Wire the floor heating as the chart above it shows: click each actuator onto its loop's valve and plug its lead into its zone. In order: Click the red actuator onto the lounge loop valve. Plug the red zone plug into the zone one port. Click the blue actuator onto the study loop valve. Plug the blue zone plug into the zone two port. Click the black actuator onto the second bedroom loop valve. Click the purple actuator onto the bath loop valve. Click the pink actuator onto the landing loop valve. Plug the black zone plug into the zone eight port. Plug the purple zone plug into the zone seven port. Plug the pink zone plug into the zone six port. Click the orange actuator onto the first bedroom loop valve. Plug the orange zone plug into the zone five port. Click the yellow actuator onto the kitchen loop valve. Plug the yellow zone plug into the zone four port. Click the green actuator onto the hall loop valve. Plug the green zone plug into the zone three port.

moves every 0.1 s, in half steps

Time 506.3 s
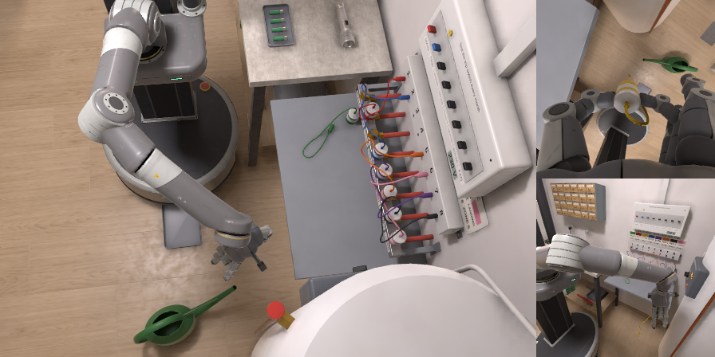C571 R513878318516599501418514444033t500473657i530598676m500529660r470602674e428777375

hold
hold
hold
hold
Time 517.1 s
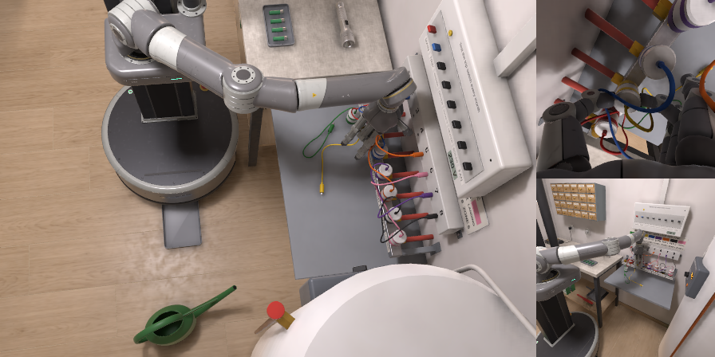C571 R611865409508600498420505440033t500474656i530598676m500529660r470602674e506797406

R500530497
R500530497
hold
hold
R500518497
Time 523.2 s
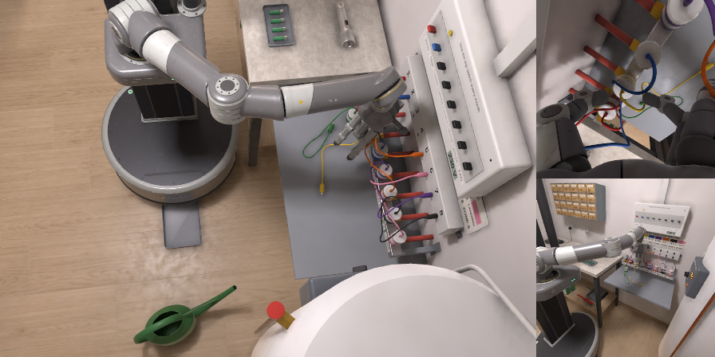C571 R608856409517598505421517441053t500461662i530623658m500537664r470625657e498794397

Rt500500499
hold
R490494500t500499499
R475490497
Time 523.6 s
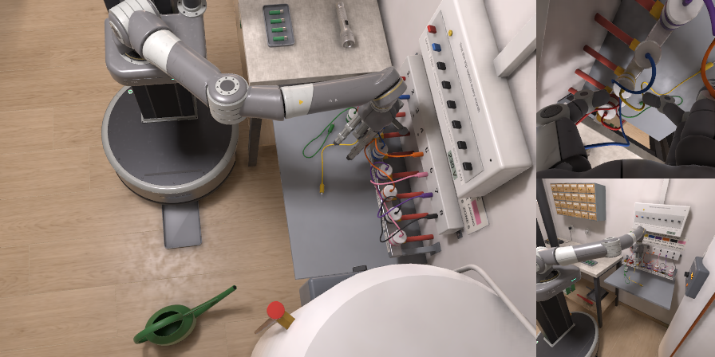C571 R607856409517598505421517441052t500462661i530623658m500537664r470625657e497794396

R458484492t500498500
R447480491
R437476491498500504500
R431474490495500507500e449468474
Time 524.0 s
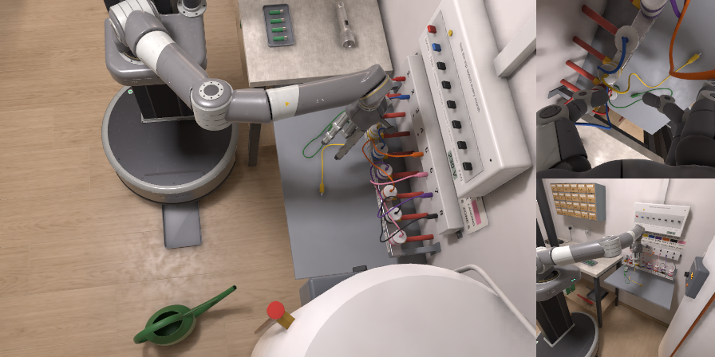C571 R596852407516599504421516441054t500461661i530623658m500537664r470625657e487788390

R426478487492504506500e447466475
R421484481489512506500e440458479
R421492478484518505500t500500501e440452486
R429502477480524503500e449450494
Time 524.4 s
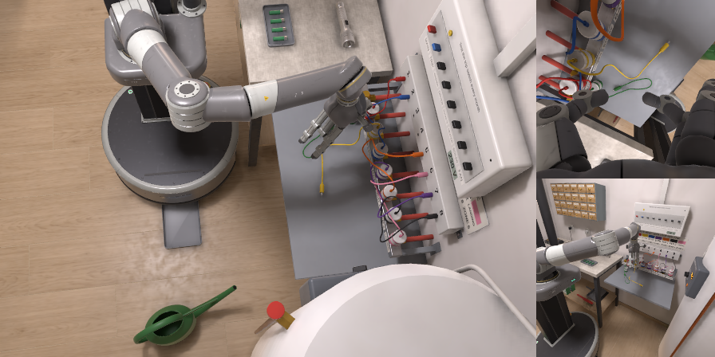C571 R579848404513599494416508446054t500460661i530623658m500537664r470625657e473779385

R445518472478528502500
R460536463478530502500t500501500
R477550457478528502500
R490560455478528502500e524502511
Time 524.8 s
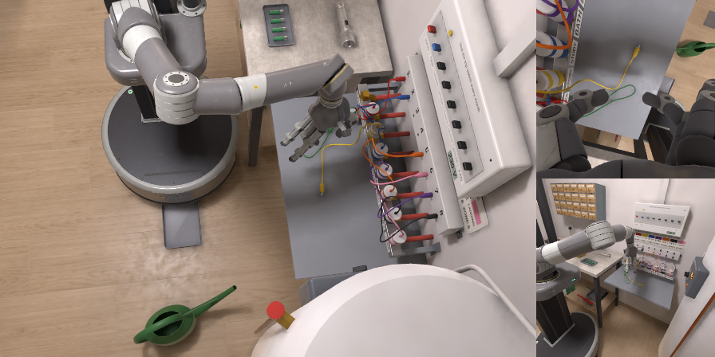C571 R569855395510596475406500465054t500461662i530623658m500537664r470625657e469772386

R500566454480526503500e537516512
R504568453480524503500e543522512
R508566455482522504500e544526514
R509566457484520502500e547532514
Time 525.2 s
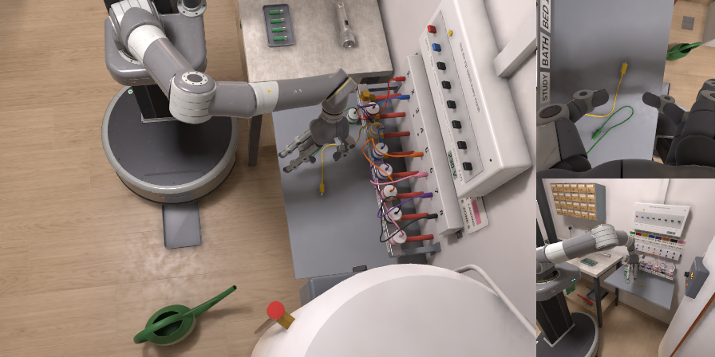C571 R569868386502592462402495482053t500461662i530623658m500537664r470625657e478777389

R510558461485516504500e543534512
R509548470490514503500e536532510
R506532482493510501500e523522507
R502514493
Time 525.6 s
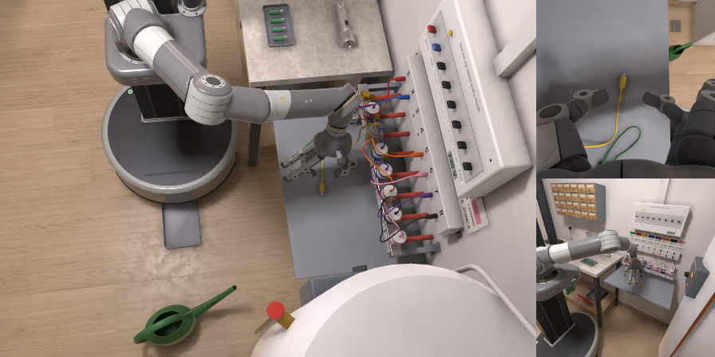C571 R571880378494589454401491496053t500461662i530623658m500537664r470625657e486783391

hold
hold
hold
Rt500503496m500495496
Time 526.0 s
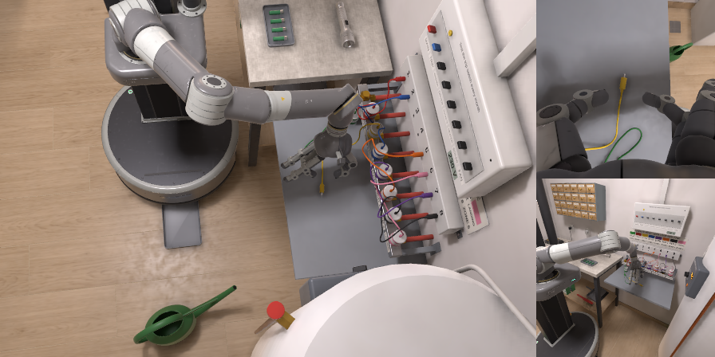C571 R572881377494588453400491496053t500461662i530623658m500537664r470625657e486784391

Rt500511496m500488496
Rt500505499i500499500m500492498r500499501
Rt500499499i500501499m500500499r500500499
Rt500505499i500502498m500497500
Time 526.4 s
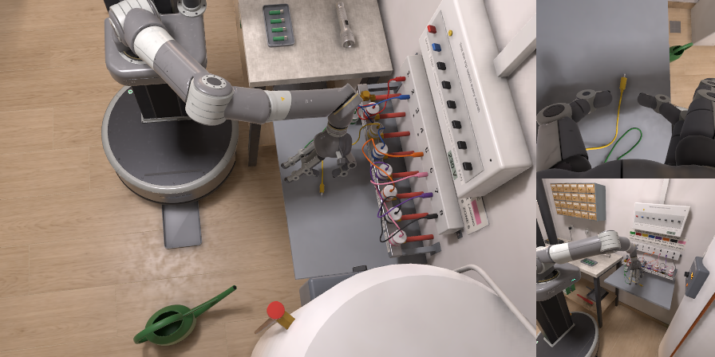C571 R572881377494588453400491496040t500466658i530621661m500530660r470623659e486783391

Rt500502500i500502498m500488495r500499501
Rt500499500i500504497m500497500r500503497
Rt500501499m500500501
R499502498t500509496i500501499m500492497r500501499
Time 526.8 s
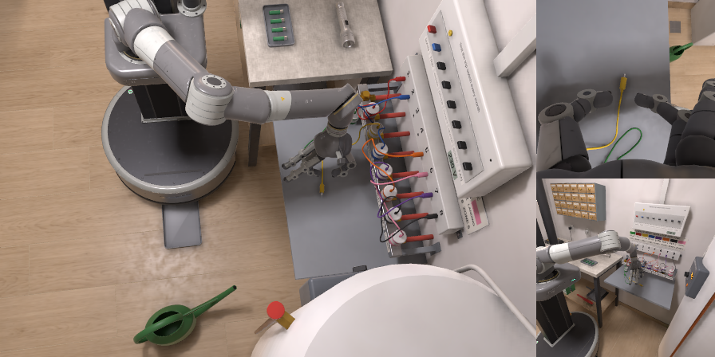C571 R572881377494588453400491496033t500468658i530623658m500525660r470621661e486783391

R499514496500504500500t500504500i500502498m500501501r500504497
R500526490500508500500t500504499i500499501m500496498r500503497
R500536487500510500500t500499501i500502499m500506502r500504496
R499538486500512500500t500499501
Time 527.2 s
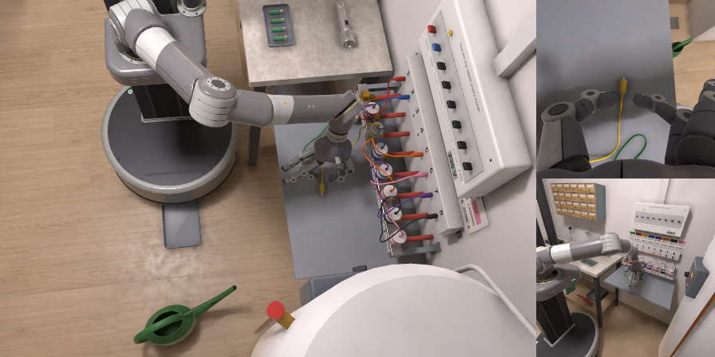C571 R571888375491588454400491502027t500473657i530624657m500523659r470624658e488787391

R499536486500510500500t500499501
R499532486
R497530487499502498500e502526493
R497528490
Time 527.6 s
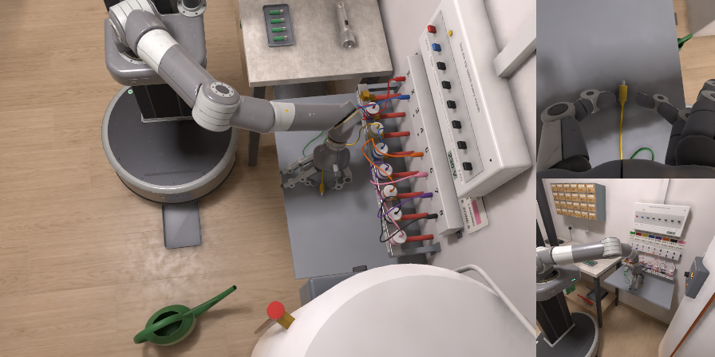C571 R571895372489588454401491507030t500472658i530624658m500526660r470625657e490792391

R499524493
R499520498
hold
R498506501
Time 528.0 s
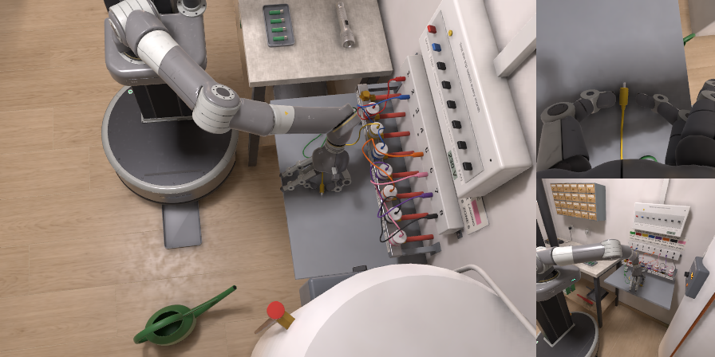C571 R571898371490588453401492506029t500473657i530624658m500526660r470625657e490794390

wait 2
Rt500504501m500496500
Rt500505501
Rm500496500
Rt500503501m500496501
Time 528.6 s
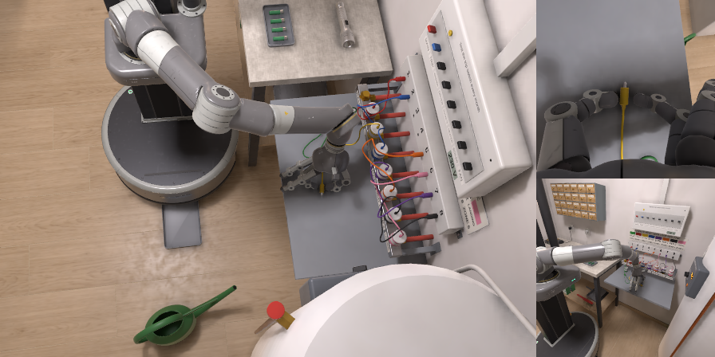C571 R571898371490588453401492506022t500477657i530624658m500522660r470625657e490795390

Rt500502501m500496501
Rt500502501m500495500
Rt500503501m500495500
Rt500503501m500495500
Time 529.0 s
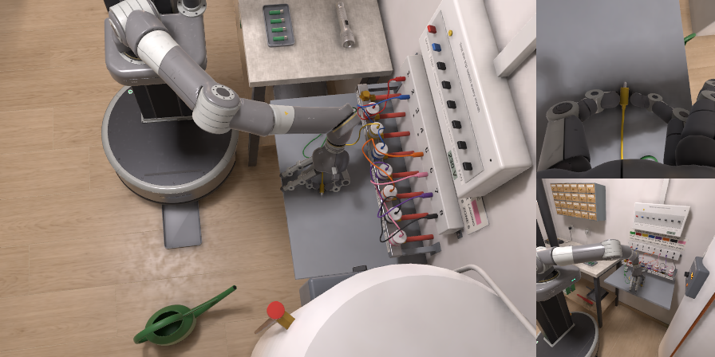C571 R571898371490588453401492506014t500479657i530624658m500517660r470625657e490795390

Rt500503501m500495500
Rt500503501m500495500
Rt500503501m500498500
R497506500t500505497i500499501m500489494r500497503
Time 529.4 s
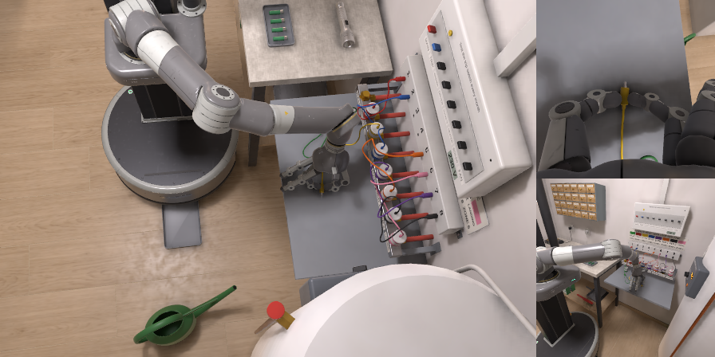C571 R571898372490588453401492506008t500482658i530624658m500513661r470625657e490794390

Rt500512492i500496504m500478485r500493506
Rt500517488i500492507m500470477r500493506
Ri500491507m500471478r500492506
Rt500519488i500492506m500469477r500492506
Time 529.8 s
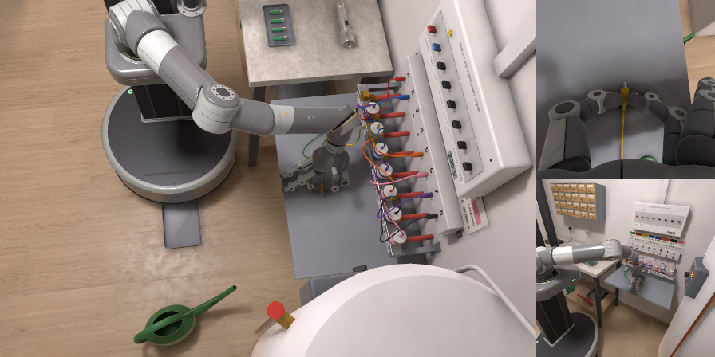C571 R571898371490588454401492506007t500482657i530617664m500512660r470621660e490795390

Ri500492506
Ri500492505r500492506
hold
hold
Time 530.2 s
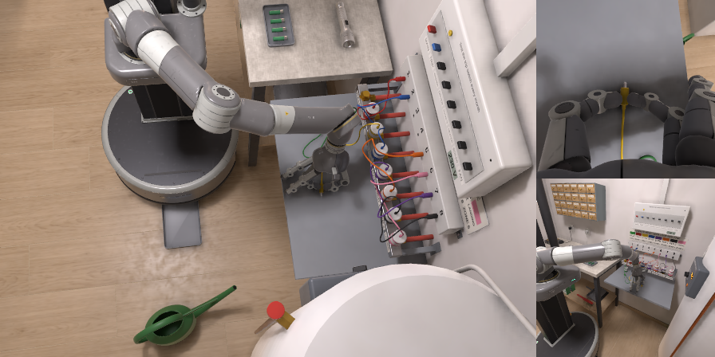C571 R571898371489588454401491506006t500483657i530606671m500512660r470619661e490795390

Rt500519488i500494503r500492506
Ri500493504
R499502498
R499492498i500495502
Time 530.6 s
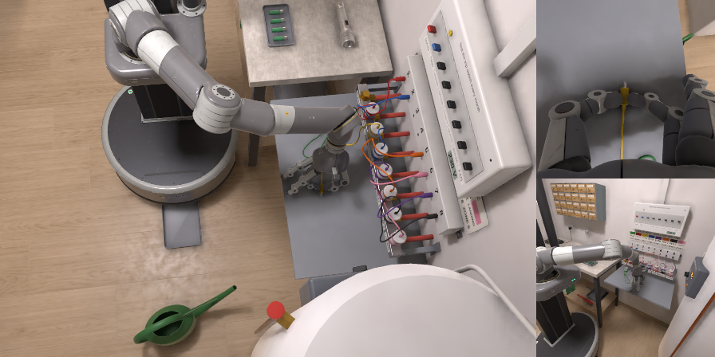C571 R571898372489588454401491506006t500483657i530600674m500512661r470618662e490795390

R495478497
R479468489496504495500i500497501r500492505
R464468483494508492500t500516490i500496502m500473480r500492505e461464483
R454476480493510488500t500513493i500492503m500477485r500492505e451466477
